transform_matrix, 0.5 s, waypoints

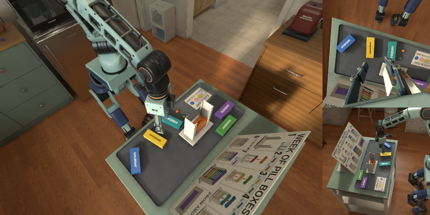R 498 -107 150, 0 0 -100, -45 89 0, 60. Camera 751 -319 717, -44 37 -82, 73 68 -9
matrix: -0.891 -0.454 0.003 0.498 -0.454 0.891 0.003 -0.107 -0.003 0.001 -1.000 0.150; gripper: 0.060

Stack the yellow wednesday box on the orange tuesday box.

matrix: -0.990 -0.141 0.004 0.472 -0.141 0.990 -0.004 -0.147 -0.003 -0.004 -1.000 0.058
